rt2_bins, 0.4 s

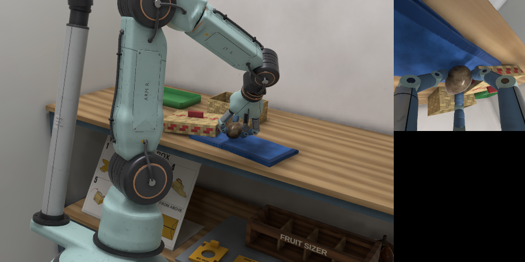R 374 -14 53, 32 47 -82, -12 88 45, 43, tips 0 -30 146, 26 15 146, -25 14 146. Base. Camera -813 -689 536, 78 53 -34, 57 -82 4

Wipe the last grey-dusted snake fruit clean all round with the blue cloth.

0 122 134 126 136 88 85 205 128 128 128 128 128 128 128 128 128 128 128 128
